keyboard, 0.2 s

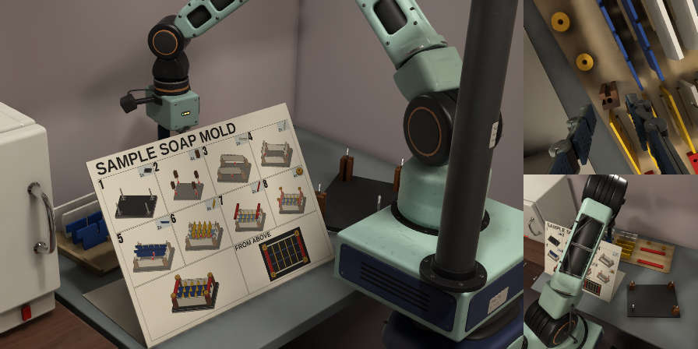R -147 692 1406, 1 100 0, -60 0 80, 42. Base. Camera 796, 1 43 90, 100 -3 0

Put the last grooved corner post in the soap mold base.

> a3 f3 s3 q1
